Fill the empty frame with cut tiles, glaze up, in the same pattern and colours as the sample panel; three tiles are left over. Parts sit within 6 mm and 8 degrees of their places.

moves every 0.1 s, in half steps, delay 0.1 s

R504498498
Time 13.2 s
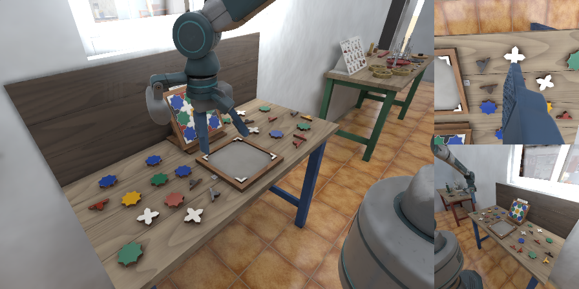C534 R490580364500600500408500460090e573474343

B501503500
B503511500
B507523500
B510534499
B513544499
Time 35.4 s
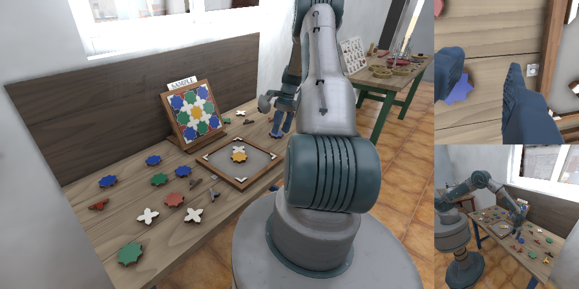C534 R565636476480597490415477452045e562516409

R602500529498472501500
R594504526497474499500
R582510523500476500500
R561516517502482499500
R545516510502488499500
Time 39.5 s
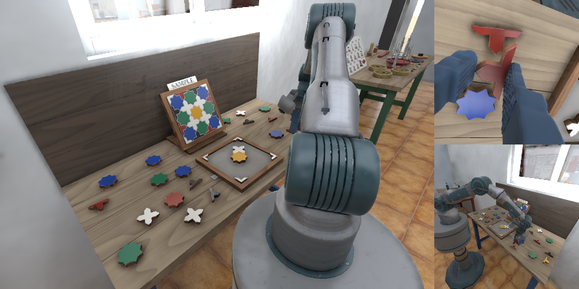C534 R575636472483597484430476433033e566517409

R407496431
R407496431498500501500
R406496432
R406496432
R407496429
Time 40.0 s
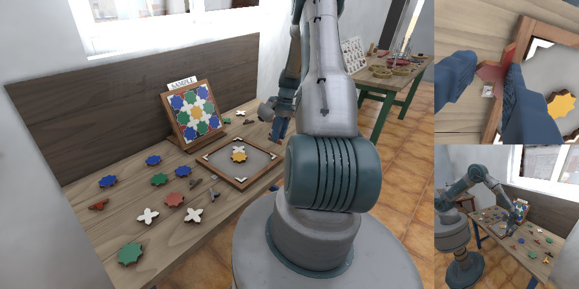C534 R550636455483597483430476433033e553503402

R407496429
R407496431
R407496434
R406498432
R407498431
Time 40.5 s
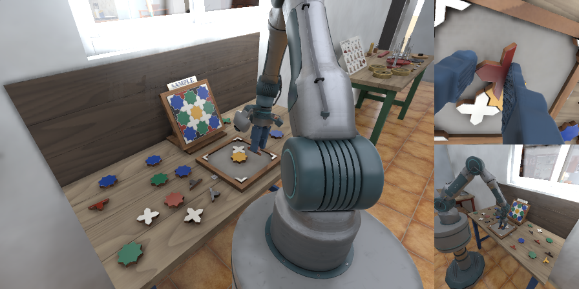C534 R526636437483597483430476433033e539494395

R408500433
R415504438
R425510445
R445514458
R459516471
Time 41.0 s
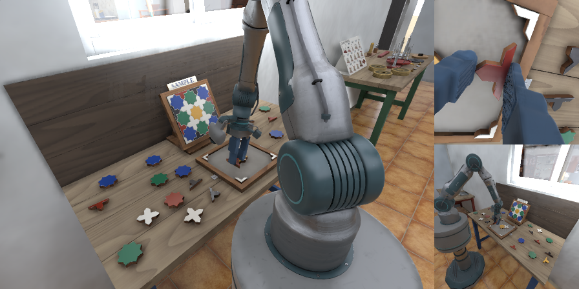C534 R506638422483597483430476433033e527491391

R476514483
R489508490
R496502495500502500500
hold
hold
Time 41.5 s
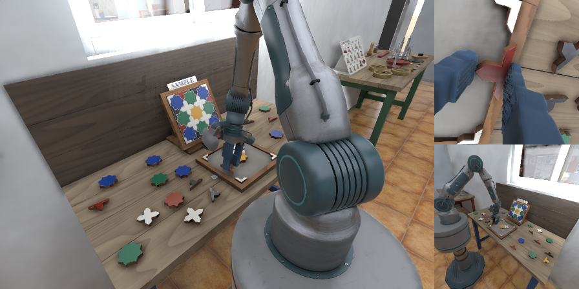C534 R502641420483597483429476434033e524492391

hold
hold
R501498497
R502500499
hold
R502498499
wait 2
R500504496
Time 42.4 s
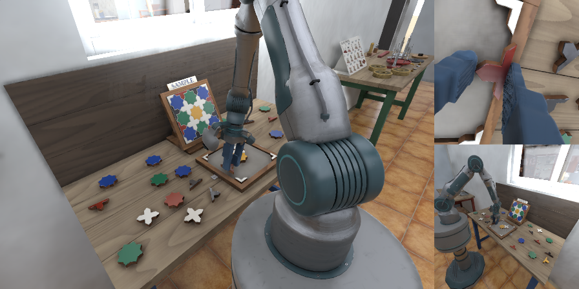C534 R502641420483597483429476434033e524492391

R498508496
R498514496
R499516498
R501518497
R501514497
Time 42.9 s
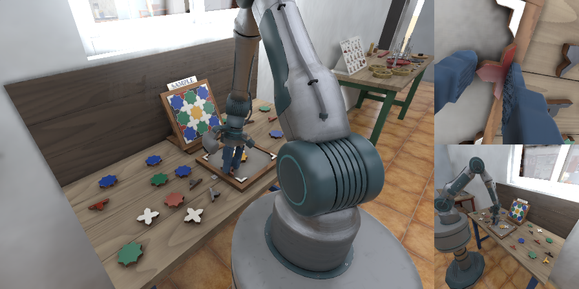C534 R502645419483597483429476434033e523495394

R499508498
R499504498
hold
R500500496500500500510
R500498496500500500506
